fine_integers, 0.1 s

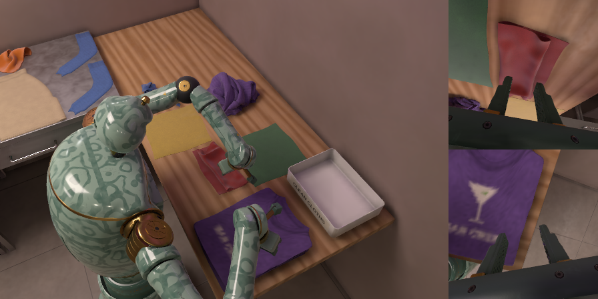R 393 -349 987, 27 0 -96, 49 -86 14, 50. L 464 20 897, 0 48 -88, -100 -2 -1, 35. Base. Camera 106 -721 1984, 27 59 -77, 89 -45 -3
39330,-34864,98684,29361,8101,4074,4969,46351,1989,89728,-19620,19224,4916,3475,0,0,0

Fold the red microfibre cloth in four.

39348,-34864,98642,29365,8102,4065,4969,46436,1666,88629,-19567,19178,5002,3475,27,-20,1
